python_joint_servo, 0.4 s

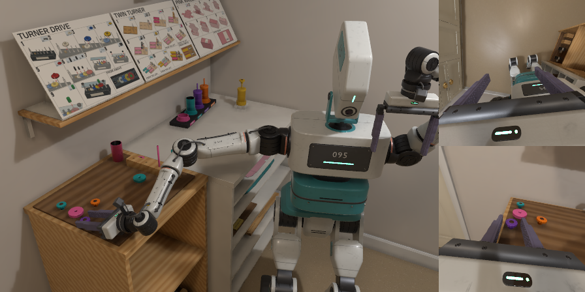R joints 81 74 -104 65 23 -89 -68, 358 -843 34, -25 -93 -26, -97 26 0, 50. L joints 162 30 -107 92 -27 109 -117, 275 133 351, 0 0 -100, 0 -100 0, 128. Torso joints 246. Base. Camera 1291 -242 876, -87 -13 -48, -15 99 0
right.servo_j([1.418, 1.296, -1.818, 1.142, 0.410, -1.557, -1.185])
right.gripper.move(0.050)
left.servo_j([2.826, 0.516, -1.875, 1.601, -0.480, 1.906, -2.035])
left.gripper.move(0.128)
torso.move(0.246)
base.move(0.000, 0.000, 0.000)

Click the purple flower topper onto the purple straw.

right.servo_j([1.413, 1.293, -1.821, 1.141, 0.408, -1.559, -1.184])
right.gripper.move(0.022)
